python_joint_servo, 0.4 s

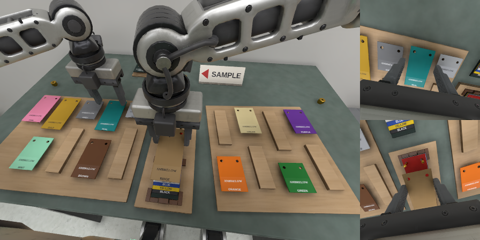R joints 109 5 -100 111 -75 76 -78, 294 47 79, 0 -1 -100, 0 -100 1, 57. L joints 80 57 -77 109 86 -96 52, 421 247 52, 0 0 -100, 1 -100 0, 63. Torso joints 358. Base. Head 6 52. Camera 115 9 374, 62 7 -78, 11 -99 0
right.servo_j([1.899, 0.092, -1.753, 1.935, -1.308, 1.328, -1.362])
right.gripper.move(0.057)
left.servo_j([1.388, 0.989, -1.345, 1.908, 1.500, -1.668, 0.916])
left.gripper.move(0.063)
torso.move(0.358)
base.move(0.000, 0.000, 0.000)
head.move(0.108, 0.901)

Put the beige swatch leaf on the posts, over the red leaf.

right.servo_j([1.898, 0.085, -1.757, 1.930, -1.311, 1.321, -1.362])
right.gripper.move(0.052)
left.servo_j([1.387, 0.990, -1.346, 1.908, 1.500, -1.667, 0.915])
